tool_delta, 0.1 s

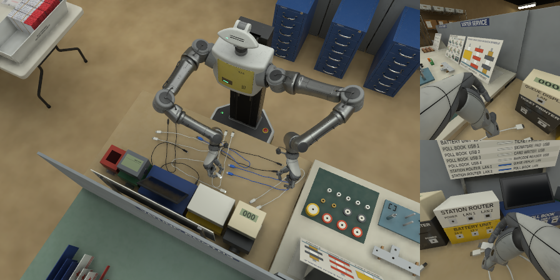R -43 1746 607, 41 76 -50, -77 0 -63, 2, tips 18 37 122, 19 64 123, 7 47 70, -11 45 61. L 285 1614 514, -44 85 -29, -55 -1 83, 15, tips 16 -29 122, 18 -73 124, 7 -47 80, -11 -44 71. Base. Camera 1838, -5 90 43, 100 5 0

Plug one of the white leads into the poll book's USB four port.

R456528460484499519498t505536479i508467474m500500499r500501499 L500501501500500500499t500501500i500500500m500500500r500499500 B500500500
